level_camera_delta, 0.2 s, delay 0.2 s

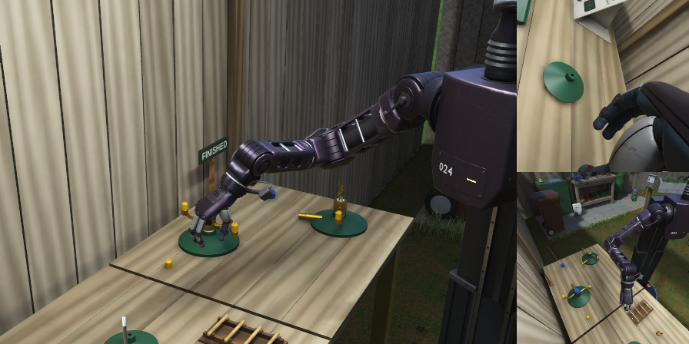R -84 659 1208, -5 100 8, -88 -1 -47, 34, tips 12 16 104, 20 63 105, 5 62 105, -8 34 55, -18 32 50. Base. Camera 849, 1 38 92, 100 -3 0

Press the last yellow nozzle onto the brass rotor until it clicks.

R450519576495532499501t500500500m500500500r500500500l500500499
